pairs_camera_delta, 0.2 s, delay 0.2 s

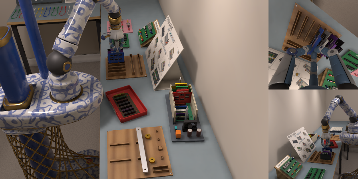R -104 -241 1711, 3 78 63, -10 -62 78, 5, tips 0 -13 146, 7 6 145, -7 6 144. Base. Camera 1003, -3 -78 -63

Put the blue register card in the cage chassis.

position x=+39 y=-15 z=-70 rotation rx=-0.4 ry=+0.7 rz=+0.4 grip=-5 thumb thumb_x=+0 thumb_y=+9 thumb_z=-5 index index_x=-6 index_y=-7 index_z=-5 middle middle_x=+6 middle_y=-6 middle_z=-4
